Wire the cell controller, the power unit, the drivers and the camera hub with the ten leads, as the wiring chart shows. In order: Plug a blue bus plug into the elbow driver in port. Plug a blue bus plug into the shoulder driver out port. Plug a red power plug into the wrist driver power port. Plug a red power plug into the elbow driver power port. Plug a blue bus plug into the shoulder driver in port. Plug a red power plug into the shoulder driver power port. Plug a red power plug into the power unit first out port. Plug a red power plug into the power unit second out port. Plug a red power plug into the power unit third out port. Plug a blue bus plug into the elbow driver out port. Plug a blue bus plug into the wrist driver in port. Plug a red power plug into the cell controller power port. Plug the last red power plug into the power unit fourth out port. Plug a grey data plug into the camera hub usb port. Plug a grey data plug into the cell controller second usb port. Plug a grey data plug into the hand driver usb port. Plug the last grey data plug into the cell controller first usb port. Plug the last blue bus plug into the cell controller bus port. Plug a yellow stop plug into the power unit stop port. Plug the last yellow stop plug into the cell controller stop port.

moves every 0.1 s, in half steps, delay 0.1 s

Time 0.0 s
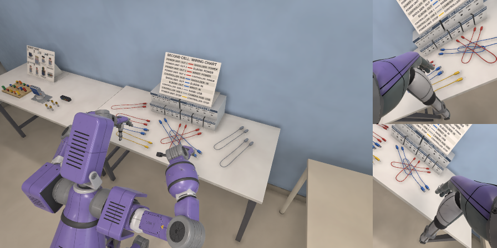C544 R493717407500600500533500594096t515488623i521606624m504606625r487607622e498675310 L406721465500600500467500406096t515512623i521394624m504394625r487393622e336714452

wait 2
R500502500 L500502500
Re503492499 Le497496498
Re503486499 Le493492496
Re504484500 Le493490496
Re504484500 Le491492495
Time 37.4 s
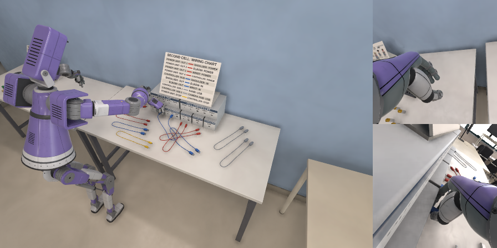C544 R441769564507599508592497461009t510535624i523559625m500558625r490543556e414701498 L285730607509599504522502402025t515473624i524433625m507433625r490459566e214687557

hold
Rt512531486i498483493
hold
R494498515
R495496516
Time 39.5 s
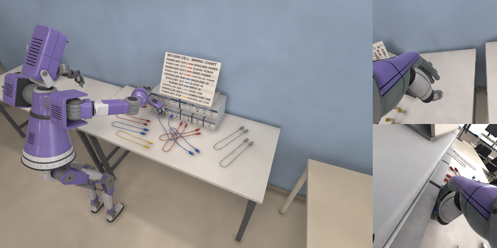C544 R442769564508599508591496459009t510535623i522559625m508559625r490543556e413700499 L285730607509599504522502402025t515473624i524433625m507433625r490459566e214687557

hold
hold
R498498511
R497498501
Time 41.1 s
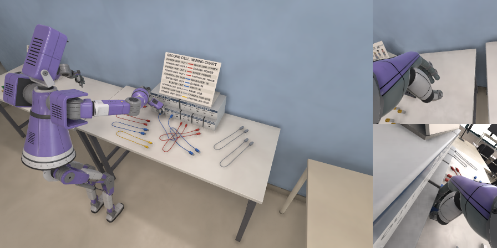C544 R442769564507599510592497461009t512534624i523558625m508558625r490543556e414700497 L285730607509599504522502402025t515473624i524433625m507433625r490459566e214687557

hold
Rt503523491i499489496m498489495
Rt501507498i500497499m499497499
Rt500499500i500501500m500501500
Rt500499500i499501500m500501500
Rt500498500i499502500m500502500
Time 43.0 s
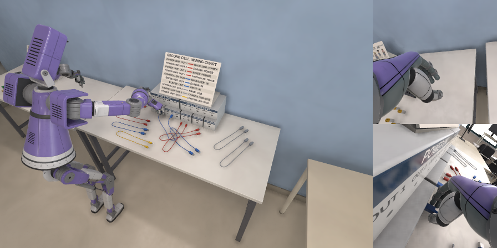C544 R441769562506599509592498462020t514529624i523564625m507564625r490540563e416700495 L285730607509599504522502402025t515473624i524433625m507433625r490459566e214687557

Rt501504500i501496500m499495500
Ri500496500m499495500
Rt501503500i500495500m500495500
Rt500503501i500501500
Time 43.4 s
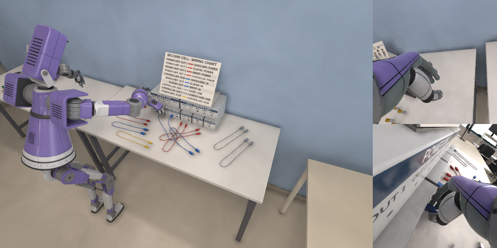C544 R441769562506599509592498462013t515532624i524561626m506560625r490540566e416700495 L285730607509599504522502402025t515473624i524433625m507433625r490459566e214687557

Rt500499501i500499500m500499500
Rt501508497i499495498m500497498r500500499
Rt502516494i498490497m499493496r500500497
Rt501514495i498492498
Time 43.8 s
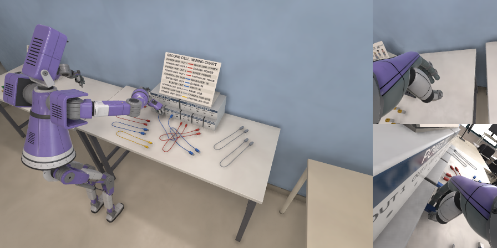C544 R441769562506599509592498462010t515534624i524560625m506558625r490540565e416700495 L285730607509599504522502402025t515473624i524433625m507433625r490459566e214687557

Rt501514495i498491497m499493497r500500497
Rr500500497
hold
Rt502514495i499491497r500500497
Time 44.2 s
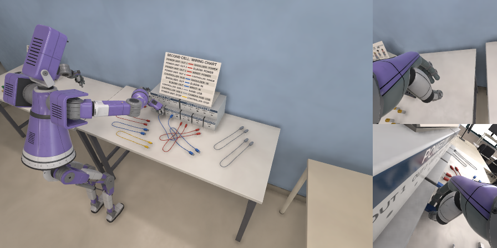C544 R441769562506599509592498462009t515535624i523560625m505557625r490540561e416700495 L285730607509599504522502402025t515473624i524433625m507433625r490459566e214687557

Rr500501497
hold
Rt502521492i498487495m500491496r500501498
Rt503525489i497485494m500490495r500501498
R500498504t504529487i497483493m500487493
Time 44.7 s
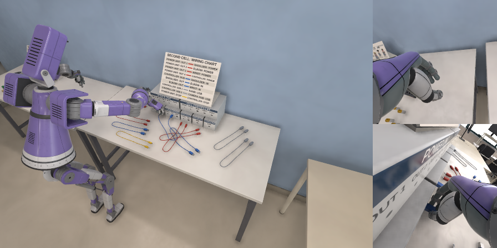C544 R441769562506599509592498462007t515535623i524560625m506556624r490542557e415700495 L285730607509599504522502402025t515473624i524433625m507433625r490459566e214687557

R500498507t504530486m500486493r500501499
R502498513i497482493r500501499
R501498517t504530486
R501496522t503531486
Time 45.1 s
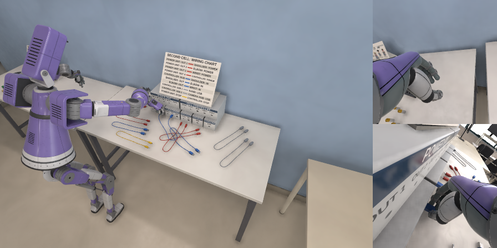C544 R441769561506600508592497461007t516535623i525559625m508556624r490543556e415701496 L285730607509599504522502402025t515473624i524433625m507433625r490459566e214687557

R498496522
R497496524
R497496524t503531485i495482493m497485492
R496496526
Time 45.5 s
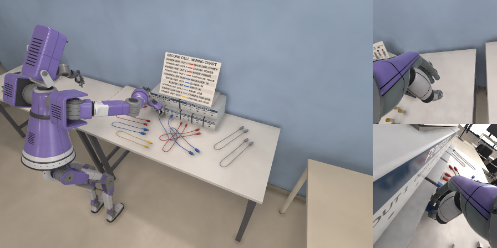C544 R441769562506600507592497461007t516536624i525560626m507556624r490543556e414701497 L285730607509599504522502402025t515473624i524433625m507433625r490459566e214687557

R496496526
hold
hold
R499500509
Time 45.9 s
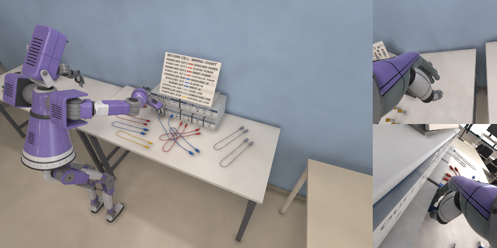C544 R441769563506600508592497461006t513537623i524561626m503556624r490543556e414701498 L285730607509599504522502402025t515473624i524433625m507433625r490459566e214687557

R500500500
R500500496
R500500496
R499500497
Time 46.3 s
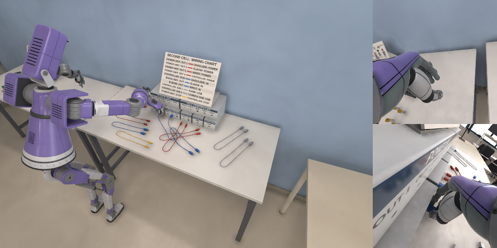C544 R441769562506599509592498462006t515536623i524560626m503555624r490543556e415701495 L285730607509599504522502403025t515473624i524433625m507433625r490459566e214687557

R499500497t503524490i497484494m502489495
Rt503522492i497485495m502490496
Rt503525490i497483494m502489495
Rt503527489m501488494
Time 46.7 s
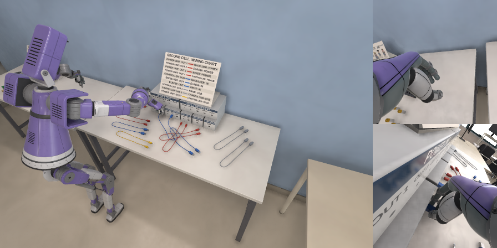C544 R441769562506599509592498462007t515535624i524560626m505555624r490543556e415701495 L285730607509599504522502403025t515473624i524433625m507433625r490459566e214687557

Rt502519492i498488495m500494496r500499502
Rt500504498i499499498m500504499r500499505
Rt499493500i500506499m500511501r500496507
Rt499491500i500507499m500512501r500498507
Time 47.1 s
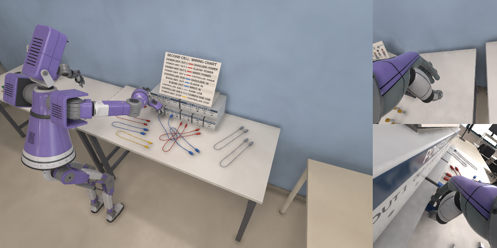C544 R440769562506599509592498462011t516534624i524562625m506558624r490541560e415701495 L285730607509599504522502402025t515473624i524433625m507433625r490459566e214687557

Rt499490501i499506500m500512502r500499506
Rt499495501m500504501
Rt500499500i499500500
R500498500t500501500i500499500m500498500
R496488491
